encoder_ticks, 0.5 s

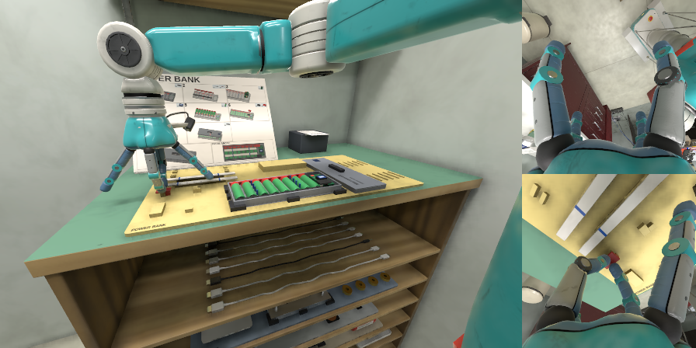R joints 86 39 -76 84 90 -85 -95, 517 -130 31, -1 0 -100, -92 40 0, 3, tips 0 -7 123, 89 0 114, 0 10 124, -90 0 114. L joints 141 72 -94 84 -49 115 -45, 387 290 431, 0 0 -100, 0 -100 0, 126, tips 0 73 123, 73 0 123, 0 -73 123, -73 0 123. Torso joints 344. Base. Head -41 21. Camera 148 -61 174, 70 -62 -35, -66 -75 0
3027,2495,1182,3002,3071,1078,971,3,0,-7,123,89,0,114,0,10,124,-90,0,114,3653,2869,980,2998,1495,3360,1541,126,0,73,123,73,0,123,0,-73,123,-73,0,123,344,0,0,2048,1578,2282

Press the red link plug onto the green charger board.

3038,2537,1200,3047,3089,1055,977,0,0,0,120,82,0,119,0,-1,118,-87,0,117,3653,2869,980,2998,1495,3360,1542,126,0,73,123,73,0,123,0,-73,123,-73,0,123,344,0,0,2048,1577,2283
